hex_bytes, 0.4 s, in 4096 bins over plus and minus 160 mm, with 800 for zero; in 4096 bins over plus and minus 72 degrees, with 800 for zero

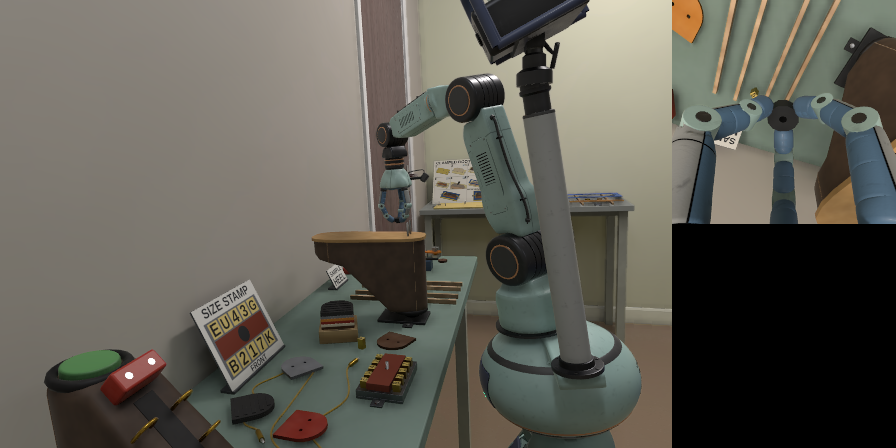R 172 234 1408, 1 100 0, -46 0 -89, 21, tips 0 -19 146, 15 9 146, -17 9 146. Base. Camera 485, -1 17 99, 100 8 0

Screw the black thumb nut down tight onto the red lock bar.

715CDA5D880980752BF57800800800800800800800800800800800800
